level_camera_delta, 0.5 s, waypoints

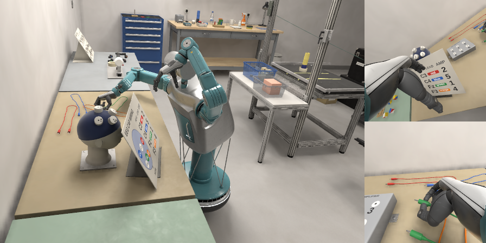R -439 748 1571, -9 72 -69, -99 0 13, 2, tips 18 34 106, 19 57 108, 6 44 63. L -39 466 1302, 0 100 0, 87 0 49, 96, tips 15 12 123, 21 -106 124, 4 -106 125. Base. Camera 793, 4 45 89, 100 -8 0

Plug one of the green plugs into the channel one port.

R496430438515444522498t501503499i500496497m500500501 L500500500 B500500500
